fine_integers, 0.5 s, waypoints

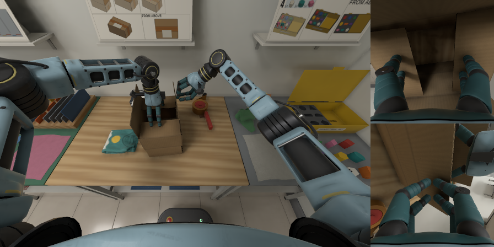R 600 25 259, -2 71 -70, -2 70 71, 3, tips 19 -10 131, 19 9 131, -19 10 131, -19 -10 131. L 537 133 202, 0 1 -100, 100 0 0, 112, tips 19 66 131, 19 -66 131, -19 -66 131, -19 66 131. Base. Head 0 52. Camera 131 0 639, 62 0 -79, 0 -100 0
60000,2493,25910,492,-28864,-12095,253,1901,-959,13092,1857,914,13124,-1857,970,13145,-1857,-1014,13091,53660,13263,20205,-22200,-22170,-58,11170,1910,6599,13060,1857,-6614,13096,-1857,-6619,13110,-1857,6623,13098,0,0,0,10,9001

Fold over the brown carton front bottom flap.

59949,3933,25045,561,-29160,-11442,609,1905,-938,13084,1857,1245,13248,-1857,932,13072,-1857,-1018,13108,53672,13256,20141,-22199,-22172,-59,11170,1908,6616,13054,1857,-6639,13055,-1857,-6511,13149,-1857,6587,13052,-2,22,1,12,9003
